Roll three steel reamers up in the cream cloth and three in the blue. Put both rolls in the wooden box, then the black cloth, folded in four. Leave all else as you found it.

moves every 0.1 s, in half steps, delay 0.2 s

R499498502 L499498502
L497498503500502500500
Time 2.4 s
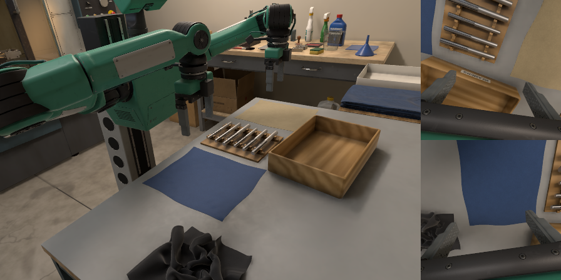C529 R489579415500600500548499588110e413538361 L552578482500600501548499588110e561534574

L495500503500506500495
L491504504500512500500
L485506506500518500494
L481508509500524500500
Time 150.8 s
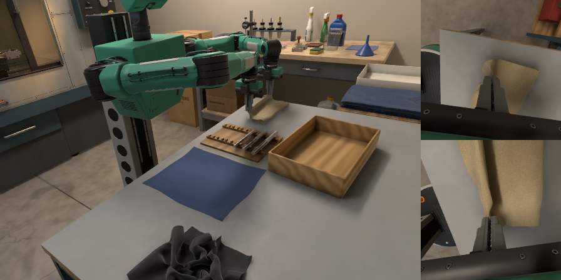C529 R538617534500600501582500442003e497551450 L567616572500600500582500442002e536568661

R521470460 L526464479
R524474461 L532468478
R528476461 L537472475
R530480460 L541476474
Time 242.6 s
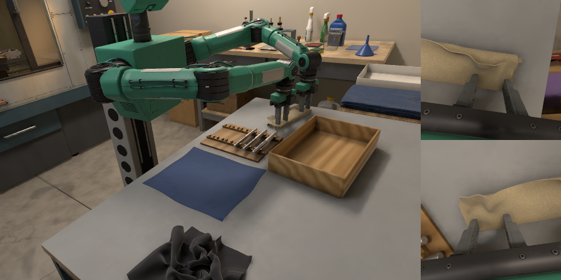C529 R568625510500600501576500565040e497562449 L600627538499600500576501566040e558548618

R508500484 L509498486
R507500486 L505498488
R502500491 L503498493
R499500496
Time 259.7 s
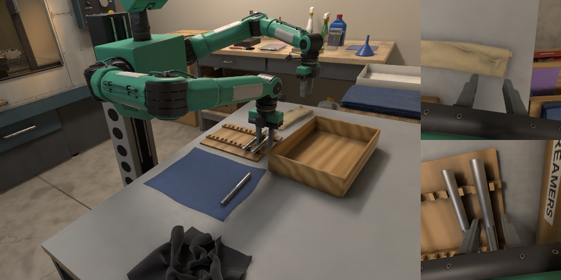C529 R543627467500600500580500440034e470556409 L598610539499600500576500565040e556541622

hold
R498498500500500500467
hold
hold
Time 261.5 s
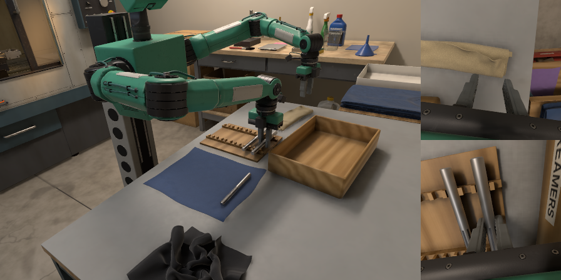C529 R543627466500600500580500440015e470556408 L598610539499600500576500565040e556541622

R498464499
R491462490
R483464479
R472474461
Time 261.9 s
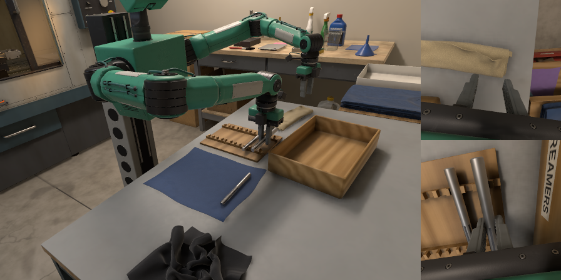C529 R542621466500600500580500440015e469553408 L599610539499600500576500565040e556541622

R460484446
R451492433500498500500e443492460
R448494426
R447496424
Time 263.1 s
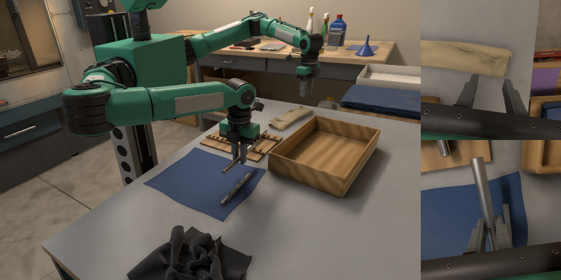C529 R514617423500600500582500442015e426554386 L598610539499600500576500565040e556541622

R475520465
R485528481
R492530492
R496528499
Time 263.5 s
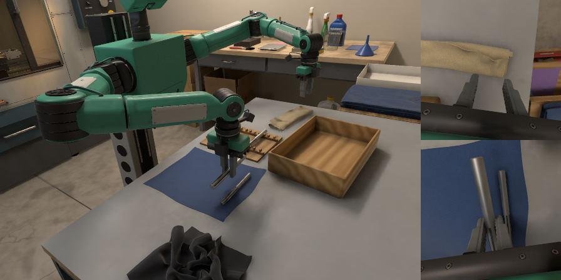C529 R507622413500600501582500443015e418556384 L598609539500600500576500565040e556541621

R498522500
R498514500
R498506500
hold
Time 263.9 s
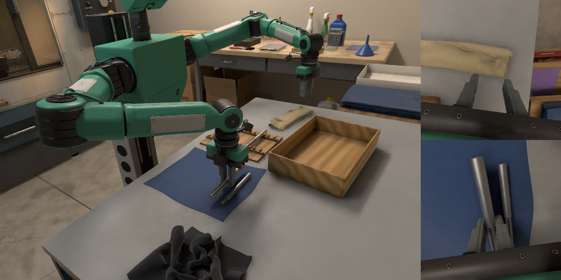C529 R507628412500600500582500443015e418558384 L598610539500600500576500565040e556541621

R499498502
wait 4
R499496502
hold
hold
hold
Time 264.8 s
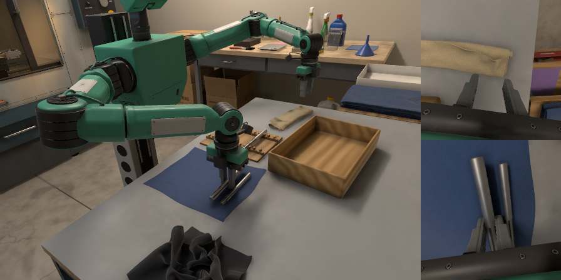C529 R507628413500600500582500443015e418558384 L598610539500600500576500565040e556541621

hold
R499498502
R499500502
hold
R500500500
R500502500
R498502500
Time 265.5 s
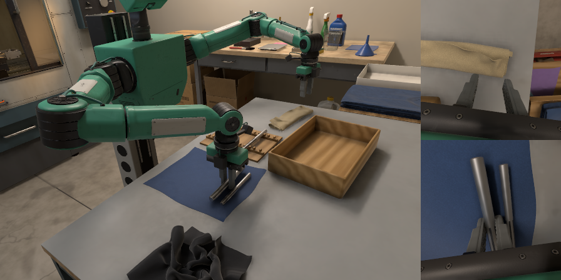C529 R507629413500600500582500443015e419558384 L598610539500600500576500565040e556541621

R498496500
hold
hold
hold
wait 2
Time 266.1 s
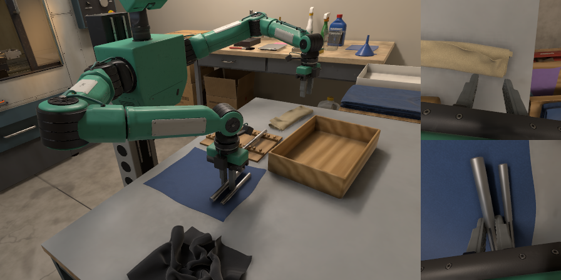C529 R507629413500600500582500443015e419559384 L598610539500600500576500565040e556541621

R499498502500500500510
R499498502500500500506
hold
hold
hold
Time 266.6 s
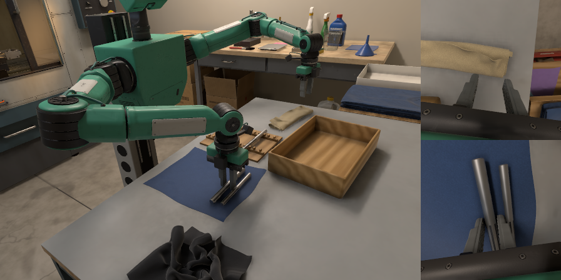C529 R507629413500600500582500443021e419559384 L598610539500600500576500565040e556541621

hold
R498496500
R498492500
R498486500
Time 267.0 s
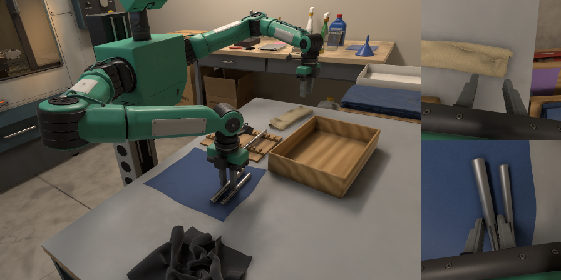C529 R507629413500600500582500443021e419559384 L598610539500600500576500565040e556541621

R498480500
R498472500
R499466502
R502462508
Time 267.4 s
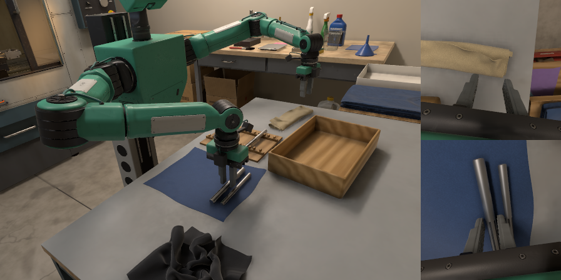C529 R507624413500600501582500443021e418557384 L598610539500600500576500565040e556541621

R506462517
R514470534
R522478548498500500503
R530488565
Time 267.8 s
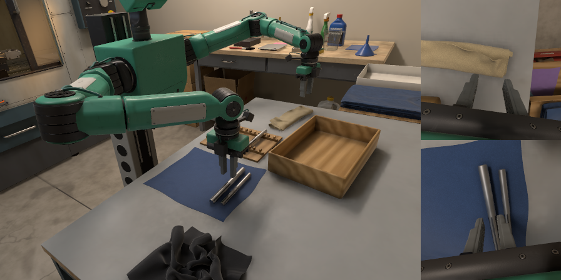C529 R509618416500600501582500443021e420555384 L598609539500600500576500565040e556541621

R534494574500500500504e566490517
R535498580e569488521
R535498578500500500506
R535498578
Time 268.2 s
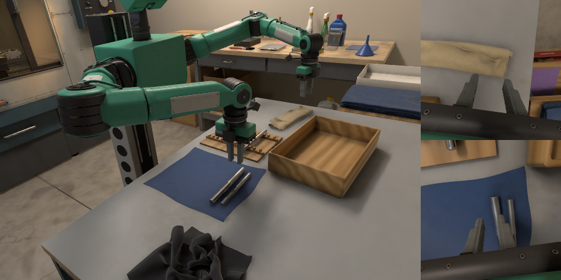C529 R516617432500600500582500443025e433552388 L598610539500600500576500565040e556541621

R535498578500502498500
R535498578
R535498578500502500504e570494537
R535498580502504500500e572494543
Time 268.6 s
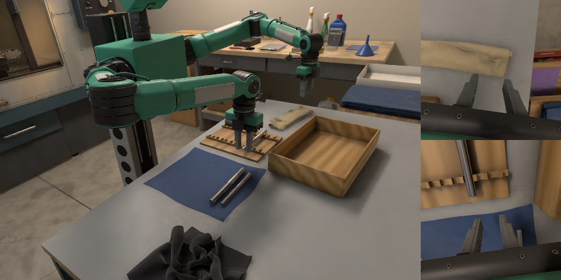C529 R525617451500600499582500442031e448552394 L598610539500600500576500565040e556541621

R534500576
R531502571500502498500
R527506561
R519514545500502500500
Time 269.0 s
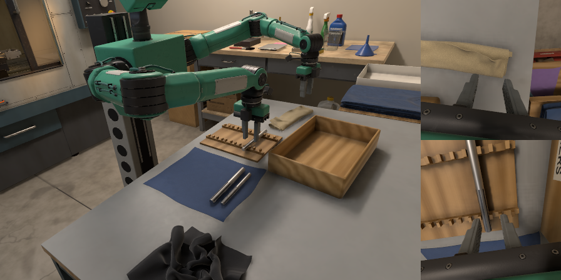C529 R531617465500600500580500440031e462551403 L598610539500600500576500565040e556541621

R511520528500502500503
R504524516
R499528506
R498526500
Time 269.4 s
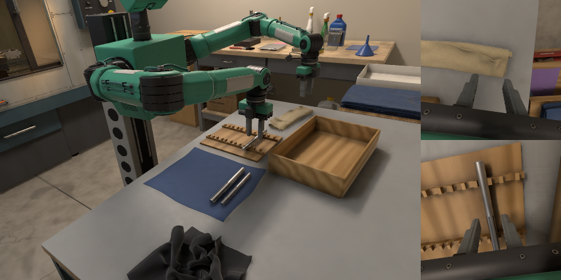C529 R535621473499600499580500440034e469553408 L599610539499600500576500565040e556541621

R498522500
R498514500
R498508499
hold
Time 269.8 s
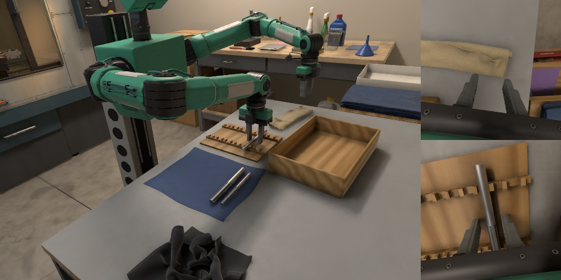C529 R535627473500600499580500440034e469556408 L598610539499600500576500565040e556541622

R498500499
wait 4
R496498499
hold
R498498499
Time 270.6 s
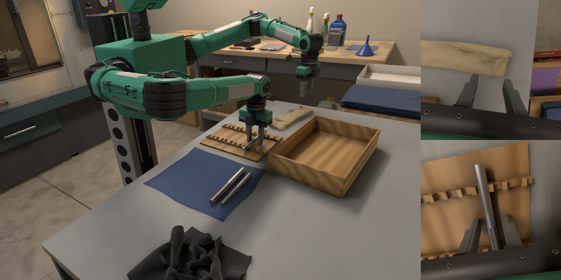C529 R535627473500600499580500440034e469556408 L598610539499600500576500565040e556541622

hold
hold
hold
R498498499502500500466
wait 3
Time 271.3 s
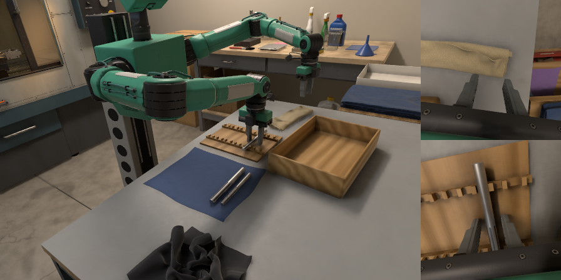C529 R535627473500600500580500440015e469556407 L598610539499600500576500565040e556541621

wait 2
R498494500
R498488500
R498478500
R496470499
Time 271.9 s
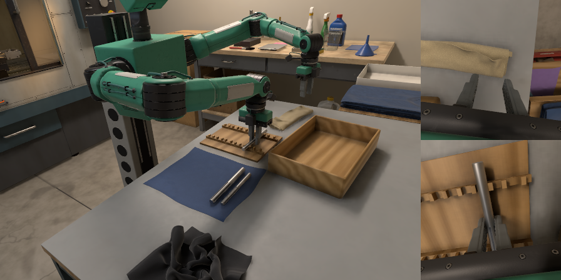C529 R535626473500600500580500440013e469556407 L599610539499600500576500565040e556541621

R492464494
R488464484
R478472468e475482483
R470482452500498500500
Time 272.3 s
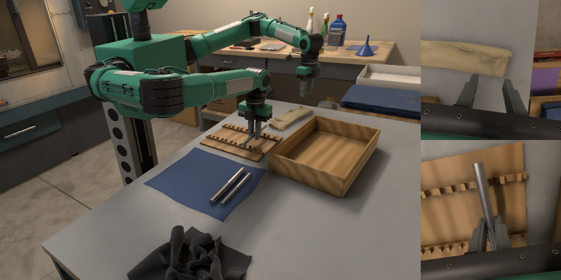C529 R533619470500600500580500440013e467552406 L599610539499600500576500565040e556541622

R461490439
R455496433
R452496429
R452496427500498500500
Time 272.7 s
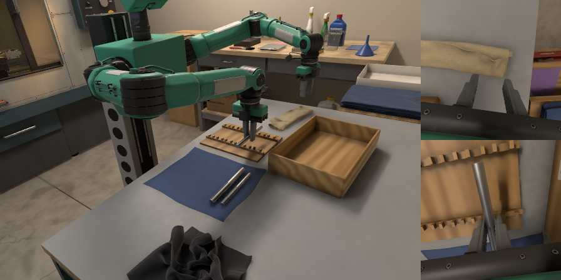C529 R526617459500600500580500440013e455551398 L598610539499600500576500565040e556541621

R452498427
R452498429e431504469
R454498429e430498473
R454496429498498500500
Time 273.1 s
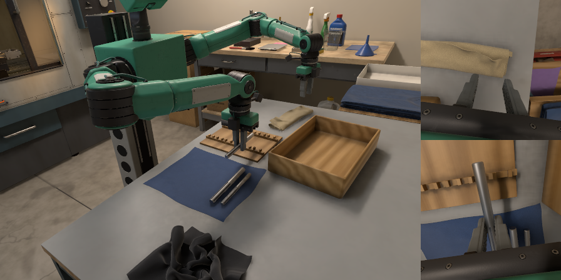C529 R517617443500600500581500441013e439552390 L598610539499600500576500565040e556541622

R454496429
R455498431
R458502436
R462508443500498500500
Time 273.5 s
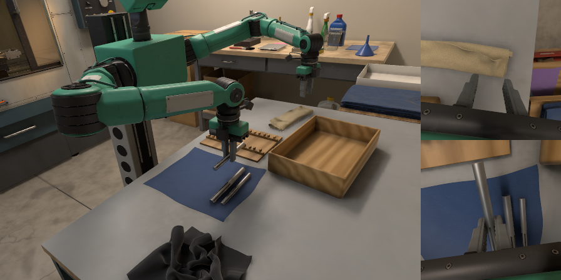C529 R507617427500600500581499442013e424553385 L598609539500600500576500565040e556541621

R472516459
R481522474
R490528486
R495528495
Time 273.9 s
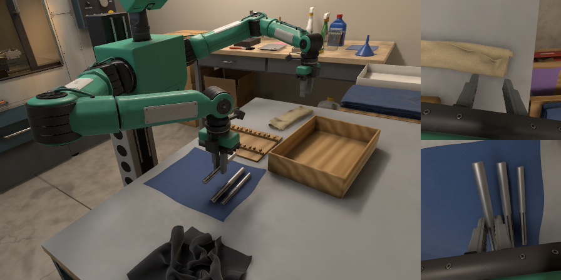C529 R501622417500600500582500443013e414556383 L598610539500600500576500565040e556541621

R498524500500500500500
R499520502e511502502
R499512502
R498506500
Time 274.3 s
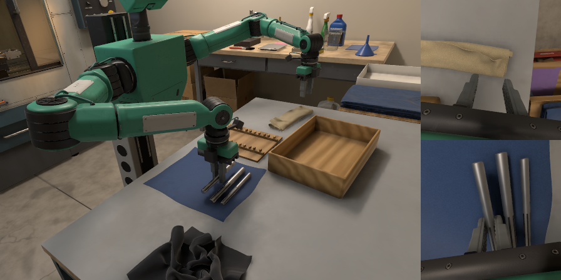C529 R501627417500600500582500443013e414558383 L598610539500600500576500565040e556541621

hold
hold
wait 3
R501496504
hold
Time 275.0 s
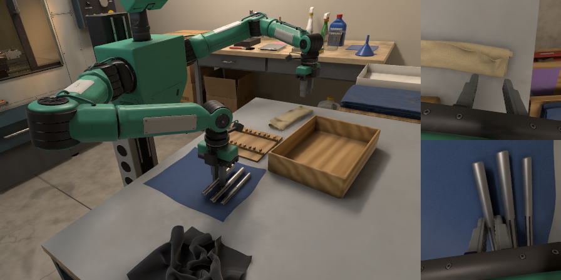C529 R501628417500600500582500443013e414558383 L598610539500600500576500565040e556541621

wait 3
R498498500
R498500500
R499502502
R499502502
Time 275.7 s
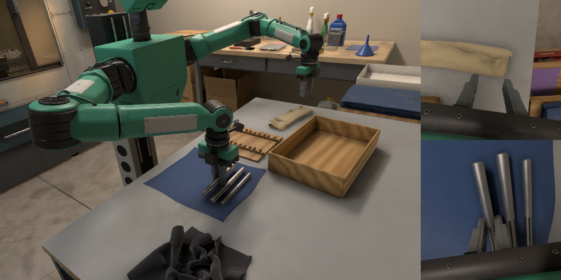C529 R501629417500600500582500443013e414558383 L598610539500600500576500565040e556541621

R498502500
R498502500
R498498500
hold
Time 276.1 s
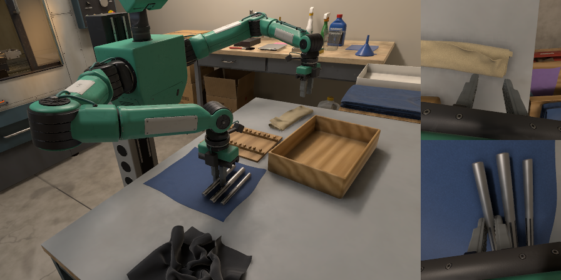C529 R501629417500600500582500443013e414559383 L598609539500600500576500565040e556541621

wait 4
R499498502500500500510
R499498502500500500506
hold
R498498500
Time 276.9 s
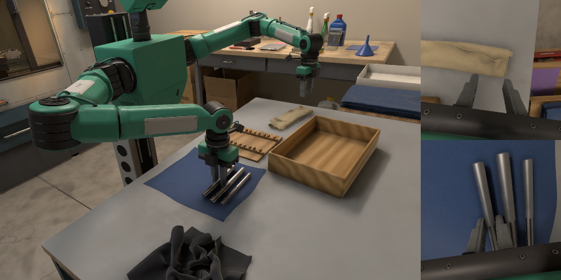C529 R501629417500600500582500443020e415559383 L598610539500600500576500565040e556541621

hold
hold
hold
hold
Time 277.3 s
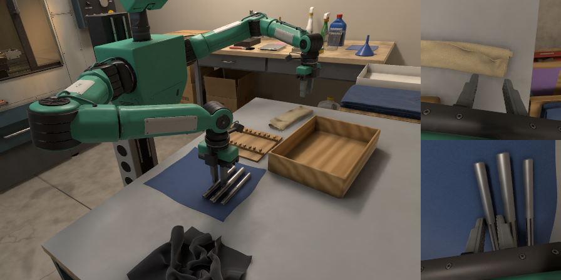C529 R501629417500600500582500443019e414559383 L598610539500600500576500565040e556541621

hold
R498496500 L492498494
R498492500 L486496485500498500500
R498486500 L474496467
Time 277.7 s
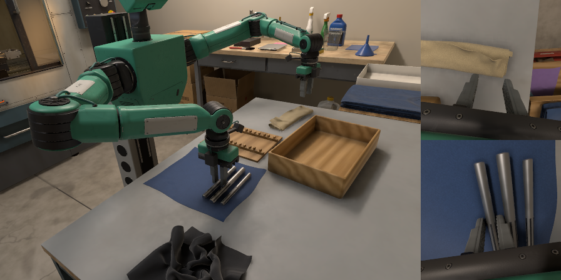C529 R501629417500600500582500443019e414558383 L598610539500600500576500566040e556541621

R500480500 L462496453500496500500
R500472500 L451494442500496500500e508488457
R498466500 L447492434500494500500e507484451
R498462500500498500500 L445492431500494500500e507486445
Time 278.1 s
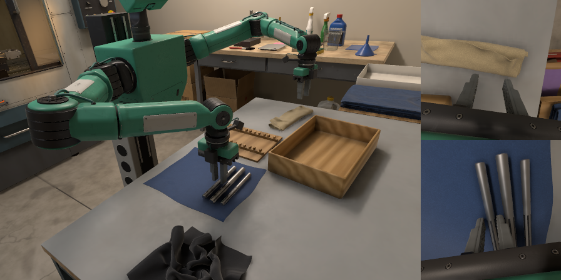C529 R501625417500600500582500443019e414557383 L591609529499600500574500567040e557540615

R499464496500494500500 L445494431500494500500e507490443
R500470492500486500500 L445494433498496500500e505490443
R499478488500480500503 L443494431498494500500
R500486482500474500500 L445492433500494500500
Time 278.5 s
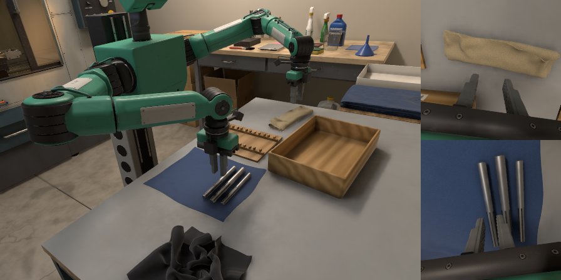C529 R501618416500600500585500447019e413555383 L579608514500600500571500570040e558536604

R499492478500470500504 L447494430500494500500
R499496478500468500500 L448496430e498492431
R499496480500468500500 L448498430498496500500e495492427
R499494480500468500500 L450498430498494500500e493496426
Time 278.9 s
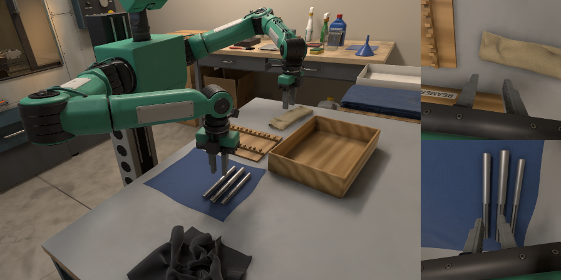C529 R501616411500600500595500469023e411555383 L567607497500600500568500573040e558534590

R499494480500468500500 L452500427500494500500e492502422
R501494479500468500500 L455500424500496500500e489504420
R501496477500468500504 L456502426498496500497e485504421
R499496478498468500500 L454504427498494500500e482506424
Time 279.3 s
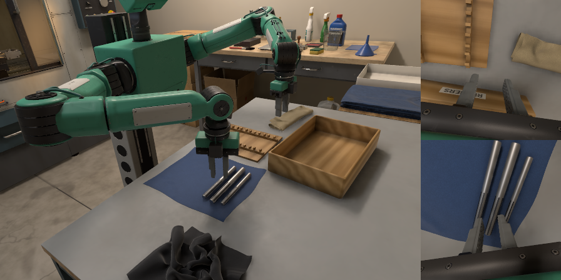C529 R501616406500600500599500490023e410555383 L558607482500600501565500576040e556533574

R499494480498468500500 L454502429500494500500e480508423
R501492479500468500500 L454500427500496500500e475508422
R501496479500468500500 L456500428498496500500e474512424
R500496482500468500500 L454502427498494500500e469514423
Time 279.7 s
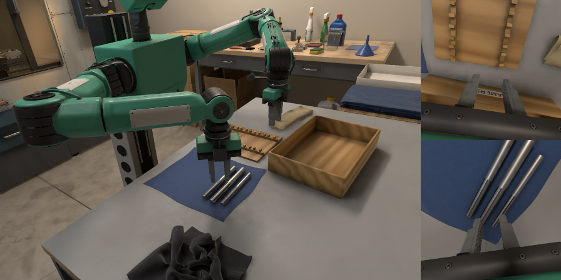C529 R501615400500600500599500517027e409555383 L547608464499600501562500579037e552534558

R499494480500468500504 L454502427498494500500e465514422
R499494480500468500500 L456502428500496498500
R499494480500468500500 L459502430500496498500
R499496480500468500500 L465504430498496500500
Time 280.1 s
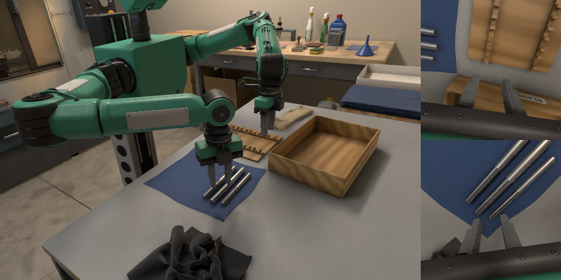C529 R502614396500600500593500538031e408556383 L539609450499600501559500581037e544536541

R499496480500468500500 L472504435e457522432
R501494479500468500500 L477506436
R501494479500468500503 L482504441
R500496482498468500500 L486506448
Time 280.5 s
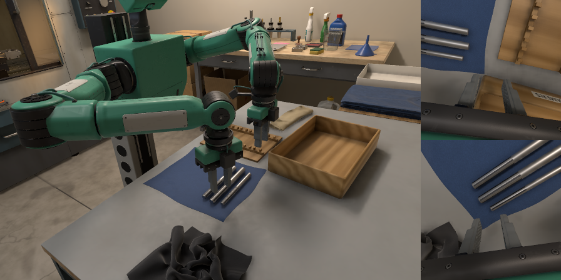C529 R502614391500600501581499559031e408556383 L533610434499600500558500582037e535541527

R500496482498468500500 L487504456
R500494482500470500500 L491502469
R500494484500476500500 L493502481
R500496490500484500500
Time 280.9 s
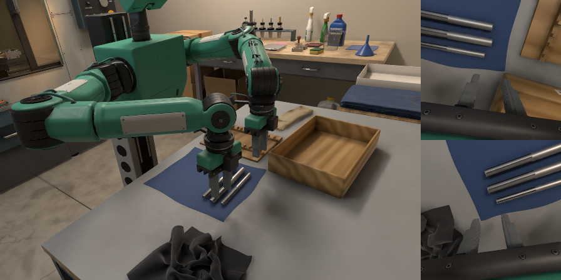C529 R502613386500600501563500578034e408556383 L530611424499600500558500582037e527546517

R501496496500490500500
hold
hold
hold
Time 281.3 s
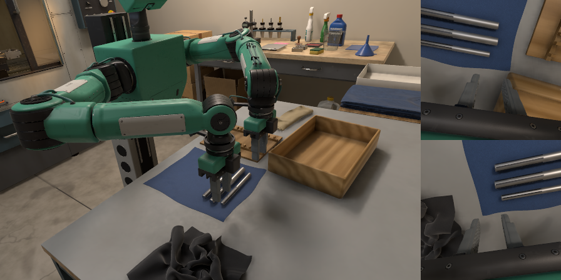C529 R502613384500600501558499582034e408557383 L530612423499600500558500582037e526547516

hold
hold
L501498504
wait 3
R500500502498498500503 L499502504
R502506501 L501508504
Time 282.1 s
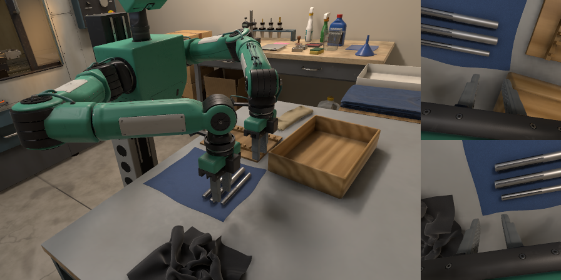C529 R502613384500600501558500582034e408557383 L530612423499600500558500582037e526547516

R504514501500500500500 L503520503
R506522499 L502530501
R505530497e511504502 L502540501e493524487
R506532499 L502540501
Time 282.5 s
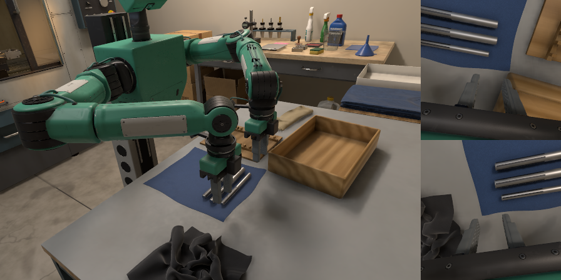C529 R503616384500600500557500582037e409558383 L530615423499600500558500582037e526550516

R504530499 L502538501
R502532501 L500536502
R500528502 L500532502
R499524502 L499524502
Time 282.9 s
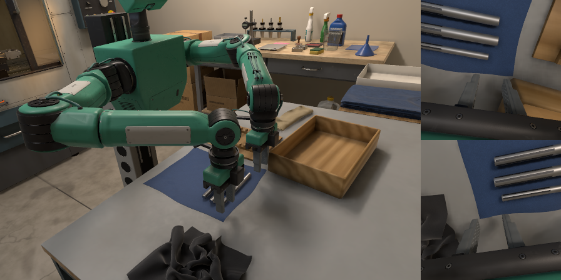C529 R504623383500600500558500582037e411559383 L531624423499600500558500582037e526554515

R499516502 L499516504
R500508502 L499508504
R500502502
L499500502
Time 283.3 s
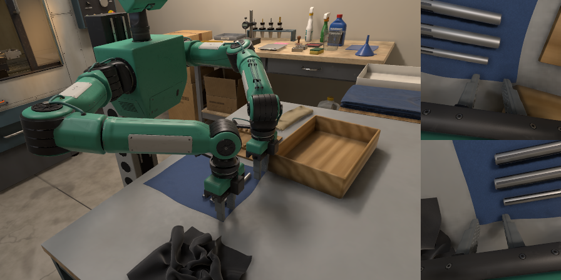C529 R504628383500600500558500582037e411561383 L531629423499600500558501582037e526557515

hold
hold
hold
R499500502 L499500504
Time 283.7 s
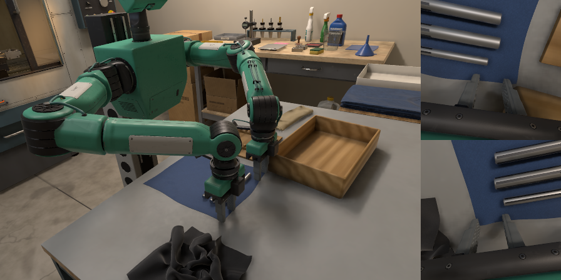C529 R504628383500600500558500582037e411561383 L531630423499600500558501582037e526557515

R499502502 L499502504
R499504502 L499504504
R499504502 L499504502
R499506502 L499504502
R499506502500500500490 L499504502500498500494
